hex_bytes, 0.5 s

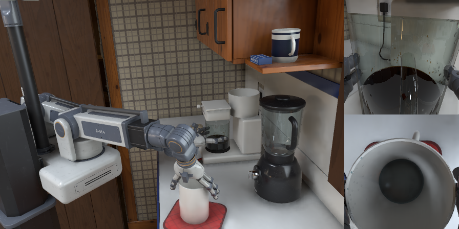R 33 570 829, 13 93 35, 94 0 -35, 126, tips 0 -76 146, 12 74 147, -12 74 146. L 165 576 1277, 84 5 54, 54 0 -84, 107, tips 0 64 146, 12 -60 147, -12 -60 147. Camera 686, -2 34 94, 100 7 0

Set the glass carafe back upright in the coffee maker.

8298015178008008000008008008008008008008008008007C18047FE800800800455800800800800800800800800800
